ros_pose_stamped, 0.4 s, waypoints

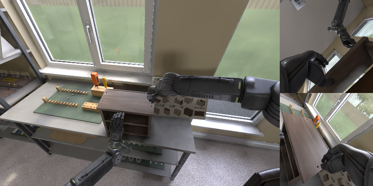R 586 31 1055, 5 3 -100, 87 50 5, 1, tips 12 33 104, 20 46 104, 5 47 104, -8 34 52, -18 33 47. L 514 175 978, 98 2 21, 21 8 -98, 40, tips 13 -13 105, 18 -66 105, 3 -66 105, -10 -67 102, -23 -68 91. Base. Head 10 40. Camera 138 16 1480, 75 13 -64, 17 -98 0
right_pose: {position: {x: 0.5857, y: 0.0305, z: 1.0551}, orientation: {x: 0.502, y: 0.865, z: 0.023, w: 0.013}}
right_gripper: {position: 0.0006}
right_thumb: {thumb_x: 0.0120, thumb_y: 0.0333, thumb_z: 0.1042}
right_index: {index_x: 0.0199, index_y: 0.0461, index_z: 0.1044}
right_middle: {middle_x: 0.0054, middle_y: 0.0468, middle_z: 0.1042}
right_ring: {ring_x: -0.0080, ring_y: 0.0336, ring_z: 0.0525}
right_little: {little_x: -0.0180, little_y: 0.0328, little_z: 0.0474}
left_pose: {position: {x: 0.5135, y: 0.1754, z: 0.9776}, orientation: {x: -0.433, y: 0.456, z: -0.523, w: 0.575}}
left_gripper: {position: 0.0404}
left_thumb: {thumb_x: 0.0127, thumb_y: -0.0128, thumb_z: 0.1046}
left_index: {index_x: 0.0179, index_y: -0.0659, index_z: 0.1051}
left_middle: {middle_x: 0.0034, middle_y: -0.0657, middle_z: 0.1052}
left_ring: {ring_x: -0.0102, ring_y: -0.0665, ring_z: 0.1018}
left_little: {little_x: -0.0227, little_y: -0.0679, little_z: 0.0913}
base: {forward: 0.0000, left: 0.0000, turn_left: 0.000}
head: {pan: 0.174, tilt: 0.696}

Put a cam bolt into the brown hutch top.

right_pose: {position: {x: 0.5867, y: 0.0303, z: 1.0493}, orientation: {x: 0.502, y: 0.865, z: 0.024, w: 0.014}}
right_gripper: {position: 0.0000}
right_thumb: {thumb_x: 0.0117, thumb_y: 0.0336, thumb_z: 0.1042}
right_index: {index_x: 0.0198, index_y: 0.0456, index_z: 0.1042}
right_middle: {middle_x: 0.0054, middle_y: 0.0462, middle_z: 0.1040}
right_ring: {ring_x: -0.0079, ring_y: 0.0336, ring_z: 0.0532}
right_little: {little_x: -0.0181, little_y: 0.0328, little_z: 0.0476}
left_pose: {position: {x: 0.5134, y: 0.1751, z: 0.9778}, orientation: {x: -0.433, y: 0.457, z: -0.523, w: 0.575}}
left_gripper: {position: 0.0403}
left_thumb: {thumb_x: 0.0133, thumb_y: -0.0137, thumb_z: 0.1042}
left_index: {index_x: 0.0179, index_y: -0.0664, index_z: 0.1052}
left_middle: {middle_x: 0.0034, middle_y: -0.0656, middle_z: 0.1052}
left_ring: {ring_x: -0.0106, ring_y: -0.0664, ring_z: 0.1022}
left_little: {little_x: -0.0228, little_y: -0.0677, little_z: 0.0913}
